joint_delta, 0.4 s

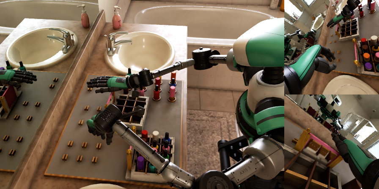R joints 65 42 -61 95 12 -55 63, 691 -181 61, 46 -2 -89, 88 -4 46, 30, tips 56 104 75, 27 144 97, 4 153 102, -18 145 97, -39 123 85. L joints 95 47 -64 78 101 -79 -30, 598 197 205, 0 -1 -100, -50 87 -1, 14, tips 15 -32 124, 24 -61 125, 6 -61 126, -10 -40 66, -21 -40 59. Torso joints 211. Base. Camera 391 873 972, 10 -76 -64, -99 -12 -1

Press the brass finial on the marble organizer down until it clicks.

R485496493491471514517499t500500500i500500500m501500500r500500500l500500500 L502496500494500498498499t500500500i500500500m500500500r500500499l500500499 T499 B500500500
